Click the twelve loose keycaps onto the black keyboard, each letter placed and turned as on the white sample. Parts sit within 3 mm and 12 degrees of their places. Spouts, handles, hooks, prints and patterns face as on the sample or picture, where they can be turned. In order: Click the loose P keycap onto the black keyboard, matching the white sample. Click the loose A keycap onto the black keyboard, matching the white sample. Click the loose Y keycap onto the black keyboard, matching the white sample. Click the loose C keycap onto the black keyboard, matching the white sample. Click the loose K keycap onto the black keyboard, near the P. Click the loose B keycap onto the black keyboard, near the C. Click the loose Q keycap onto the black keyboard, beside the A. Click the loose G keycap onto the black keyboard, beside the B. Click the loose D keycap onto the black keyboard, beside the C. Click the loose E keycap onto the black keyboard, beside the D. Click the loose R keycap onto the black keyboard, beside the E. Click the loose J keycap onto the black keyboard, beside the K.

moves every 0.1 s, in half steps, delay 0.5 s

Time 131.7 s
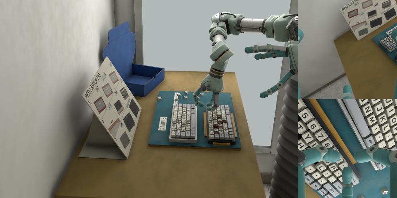C526 R555688610476597499461491592025t500479633i518510632m482510633e583616675 L576604507412537528529495596142t500582647i571459647m429459647e660599430

R435526612498500474500
R443536598496500474500
R459544572496500478500
R472546548496500484500
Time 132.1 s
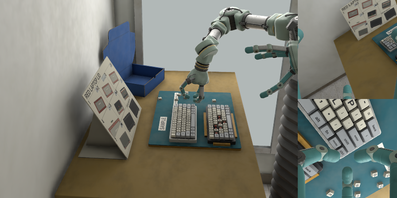C526 R544688629478598503462488592025t500479633i518510632m482510633e593613685 L576604507411537528529495596142t500582647i571459647m429459647e660599430

R486532526
R496514512
hold
hold
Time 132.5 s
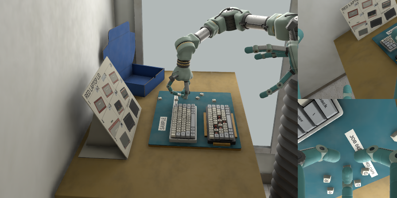C526 R532694651495600502461496592025t500479633i518510632m482510633e593613685 L576604507412537528529495596142t500582647i571459647m429459647e660599430

R502496500500500500500
hold
hold
R502504498500498500500t500505500i496498500m504498500
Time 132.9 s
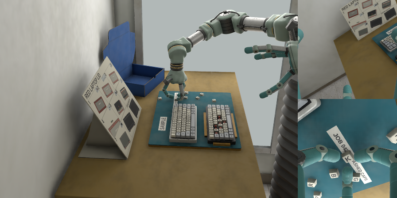C526 R529699656500600500461500592025t500479633i518510632m482510633e589615682 L576604507412537528529495596142t500582647i571459647m429459647e660599430

R502510498500496502500t500506500
Ri496498500m504497500
R502502500t500505500i496497500m504497500
Rt500504500i496497500m504497500
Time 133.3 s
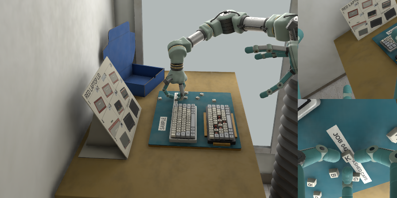C526 R529699656501600500461500592025t500479633i518510632m482510633e589615682 L576604507411537528529495596142t500582647i571459647m429459647e660599430

Rt500499500i496497500m500500499
Rt500501498i498499499m503498498
R504494498t500504497i496498497m505497496
R512476488502508508500t500505497i495498496m506496496
